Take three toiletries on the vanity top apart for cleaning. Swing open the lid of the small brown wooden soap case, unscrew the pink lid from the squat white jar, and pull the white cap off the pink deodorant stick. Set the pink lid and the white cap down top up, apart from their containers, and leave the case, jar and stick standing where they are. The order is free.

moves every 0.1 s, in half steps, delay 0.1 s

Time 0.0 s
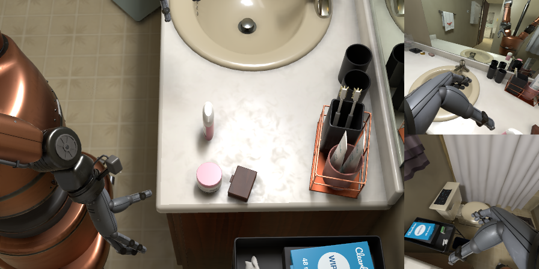C563 R469748335573566517487538409080t513490603i518589604m503590605r489590602e382658345 L485756463552561440431487429081t513510603i518411604m503411605r489410602e402663481

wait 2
Ri501500500r500491501
Rm501500500r500464495
Ri502500500m502500500r502446473
Rr502455456
Rr502478459
Rr501496477
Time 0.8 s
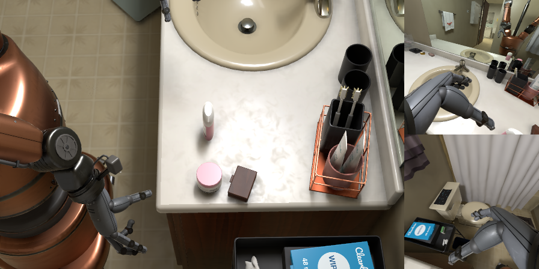C563 R469748335573566517487538409080t513490603i519589604m505590605r491538580e382658345 L485756463552561440431487429081t513510603i518411604m503411605r489410602e402663481

hold
Rt500501500i500499500m500499500r500500497 Lt500499500i500501500m500501500r500501500
R502512509499498498500t500505501i500495501m500495500 L502504490508506504500t500496501i500505501m500505500r500505500
R505530525495496497500 L507510474523514512500i500507501
R509554542489492493500t500504501i500497501m500499500 L513520453541524521500t500494501m500505500r500505500
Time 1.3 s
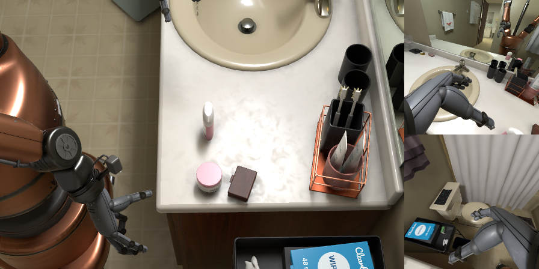C563 R469749336573566517487538408080t513491604i520587605m505588605r491534556e383658345 L485757463550563440430488429081t513509604i518413605m503412605r489411602e402663480

R513574557487490490500t500509502i500495501m500498500r500500499 L516530432556536526500t500496501i500501500m500501500r500504500
R517588567487486487500t500501500i500499500r501500500 L519536417567544530500t500484502i500507501m500504500
R516592570487486487500r501500500 L520538408570550531500t500498500i500501500m500501500
R516594572486486486500r500500501 L522540398563556523500t500485501i500509501m500505500
R516592575484486487500 L521548394552560516500t500506499i500497499m500501500
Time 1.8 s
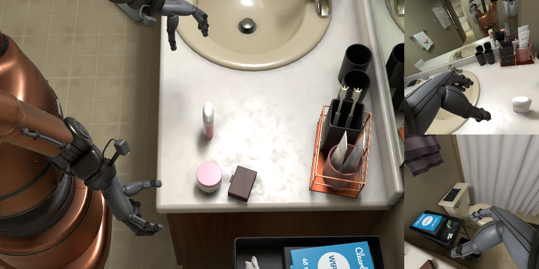C563 R473769351577561517500527404074t513497605i520583606m505584605r492534555e410667352 L488767445514595471411500455065t513497606i518421606m503418605r490418602e409665448

R517592574484486487500 L518554397537564511500
R516592572484486487500 L515556396519568505500
R516592572484486487500 L515556399508570501500
R516592572484486487500 L515556399503570500500
R518588563487488487500 L515556396500570500500
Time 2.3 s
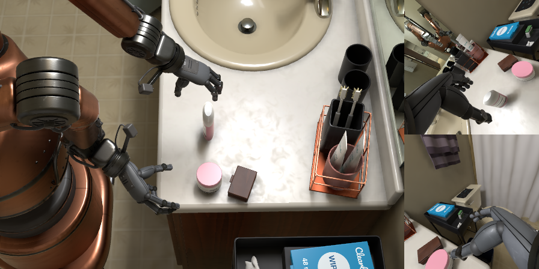C563 R478794371582554519515511402076t513495604i520583605m505584605r492534556e438696371 L492782417499600500401499516071t513502605i518419605m503419605r490418602e419677433

R521580550488488489500 L514556395497570500500
R521564535490490491500 L515556402497570500500
R521548519492494494500 L514554413497568500500
R516530507496496495500 L508548438497558500500
R507512502 L506540469497544500500
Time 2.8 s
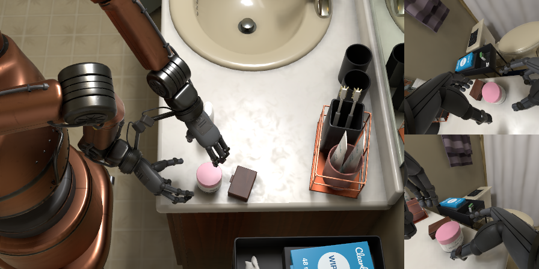C563 R484814383585548521524499403076t513495604i520583605m505584605r492534556e445721385 L495797390499600501431499573071t513503605i518419605m503419605r490418602e438699446

L504524489497528500500
L500508497497512500500
hold
L500498500
hold
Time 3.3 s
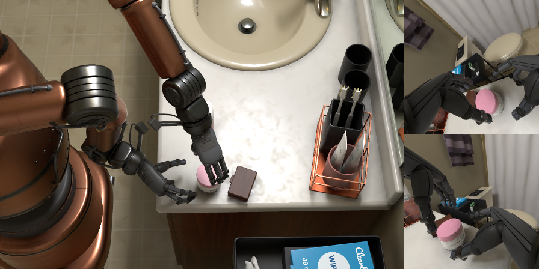C563 R485815384585548521525498403076t513495604i520583605m505584605r492534556e445723385 L496803386500600500449500586071t513503605i518419605m503419605r490418602e443712454

Re503506479
R498500501e508516438
R498500501e509526414
R500500500e504532405
R500500503500498500500e498538410 Le501502502
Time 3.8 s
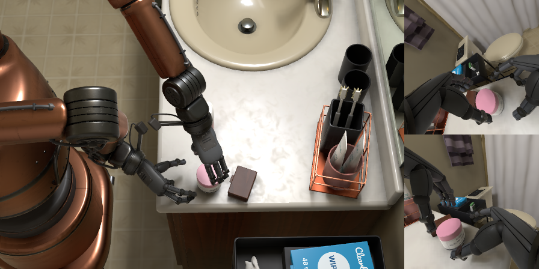C563 R485815383585548521525498403076t513495604i520583605m505584605r492534556e447728369 L496803386500600500449500586071t513503605i518419605m503419605r490418602e443712454

Re492544415 Le501502502
Re486548418
R498500501502500499500e481554424
Re475560430
Re471560433
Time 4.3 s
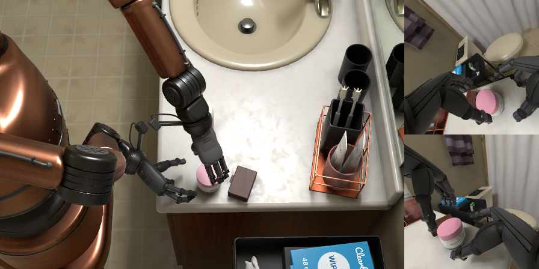C563 R485815384585548521525498403076t513495604i520583605m505584605r492534556e442742348 L496803386500600500449500586071t513503605i518419605m503419605r490418602e443713454

R498498501e466560437
R500498503502498499500e460566442
Re461560457
hold
hold
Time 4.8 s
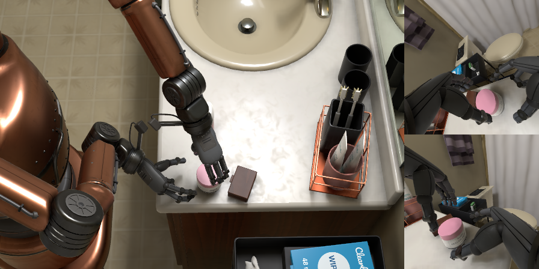C563 R485815383585548521525499403076t513495604i520583605m505584605r492534556e434756336 L496803386500600500449500586071t513503605i518419605m503419605r490418602e443713454

hold
hold
R503500500 L500502500
R520510502499500498500 L502512499
R538520505 L503524500
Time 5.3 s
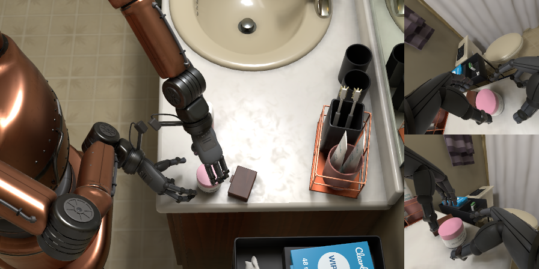C563 R485815384585548522525499403076t513495604i520583605m505584605r492534556e434756336 L497803386500600500449500586071t513503605i518419605m503419605r490418602e443713454

R542524507 L503530500
R536520509t500506500i500495500m500495500 L503528500
R533516509 L502526499
R528516508t500506500i500495500m500495500 L500520500t500497499i500506500m500505500r500505500
R515510506t500506500i500495500m500495500 L500520500
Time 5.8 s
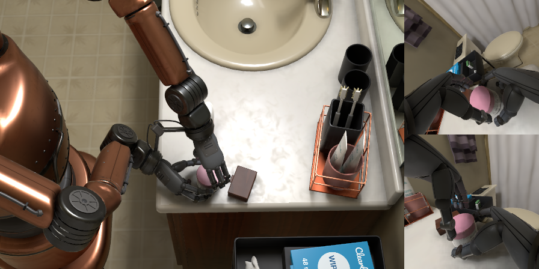C563 R496821385585547521525498403068t513499604i520579605m505581605r492534556e435759341 L497810386500600500449500586071t513503605i518419605m503419605r490418602e445719453

Rt500506500i500495500m500495500 L501518502t500496500i500506500m500505500r500505500
Rt500506500i500495500m500495500 L498510501t500495500i500506500m500505500r500505500
Rt500505500i500495500m500495500 Lt500494500i500506500m500505500r500505500
Rt499500500i500501500m500498500 Li500506500m500505500r500505500
Rt501519499i500492500m500492499r500500498 Lt499500500i500501500m500502500r500505500
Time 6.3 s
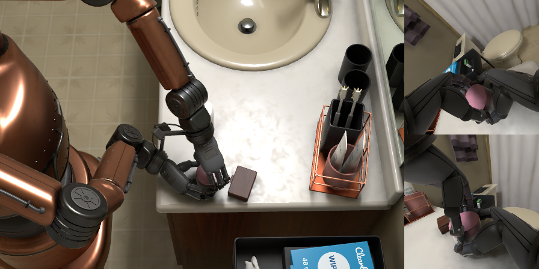C563 R498822386585547521525498403056t513505604i520574605m505575605r492534556e436759342 L497814386500600500449500586058t513497604i518427605m504426605r490425602e445722453

Rt503537492i499482499m500483497 Lt501481499i500510499m500505499r500506500
Rt505550482i498474496m500476494r500500497 Lt502462493i499520497m500510498
L500500500t504449484i499529494m500515497
Rt505548481i498473495m499474493r500500498 Lt504452484r500507499
Rr500500498 Lt504451483i499531493m501518497
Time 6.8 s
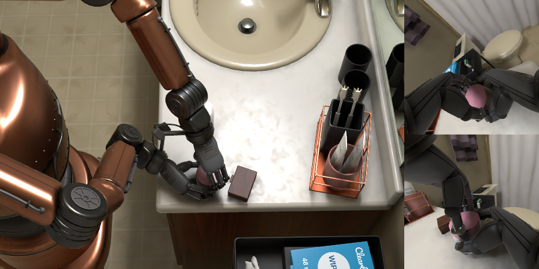C563 R498822386585547521525498403052t513509605i520573605m505574605r492534553e436759342 L497814386500600500449500586053t513493605i518429605m503427605r489431602e445722453

Rr500500498 L500500500500498500500r501508499
L500500500500488500500t503452482
Rr500500498 L500500500500478500500
R499498498 L500500500500470500500
L501500502500464500500
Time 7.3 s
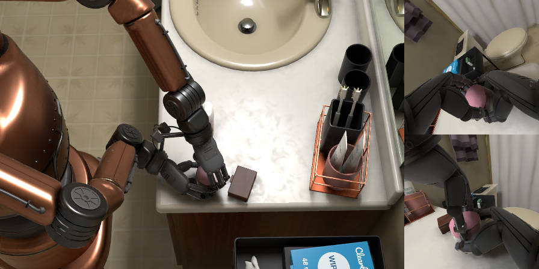C563 R498822386585547522526498403052t513509605i520573605m505574605r492534551e436759342 L497814386500600500442500582052t511494605i518430605m504428605r489432602e444719449

Rr500501498 L503500503502458499500t509450482i499529493m500517496
L503500503502454499500
L504498505502450499500t513450482i498528493
L505498503502454499500
Rr500501499 L503498503502472499500
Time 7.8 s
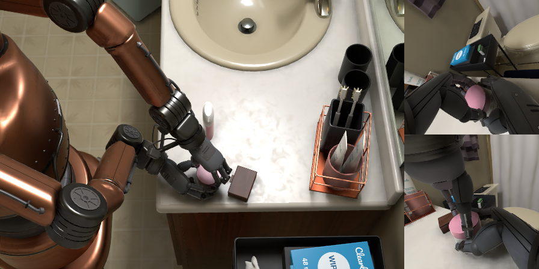C563 R498822386585547523527498404052t512508604i520573605m505574605r492535548e436759342 L497814386500600499416500554052t508494604i520431605m505428605r490432602e436710428

L501498502502488499500
hold
hold
L498498501500474500500t502460490i498523496m500512498
L501498502500446500500t500486499i499508499m500504499r500501500
